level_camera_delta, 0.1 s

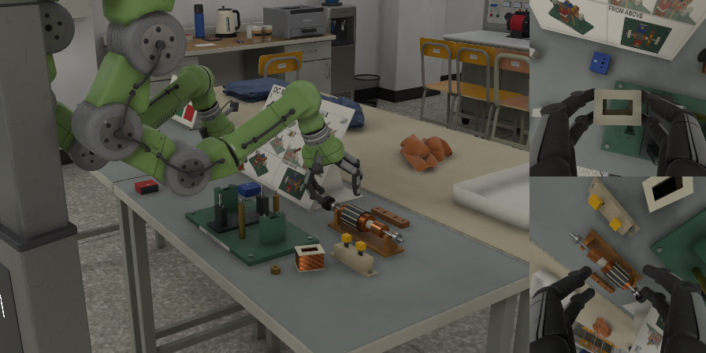R 159 539 1390, 34 91 23, -93 29 23, 72, tips 18 -44 147, 18 43 147, -18 43 147, -18 -44 147. L -103 544 1647, 30 91 27, 69 -1 -73, 52, tips 18 34 146, 18 -35 146, -18 -35 146, -18 34 146. Base. Camera 1488, -1 34 94, 100 2 0

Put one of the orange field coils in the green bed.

R500500500500500500501t500500500i500500500m500500500r500500500 L533492459501511501485t500474492i500536487m500537487r500465487 B500500500
